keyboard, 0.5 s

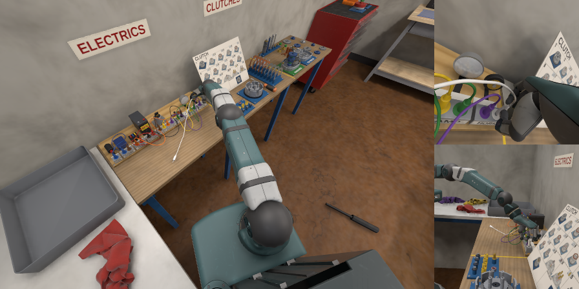R -92 719 884, -3 99 13, -25 -14 96, 7, tips 18 31 106, 18 63 108, 6 44 73. Base. Camera 1629, 0 81 59, 100 0 0

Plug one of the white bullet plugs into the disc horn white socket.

> d1 r1 w1 x6 thumb -1 6 -1 index 1 -5 0 middle 0 0 1
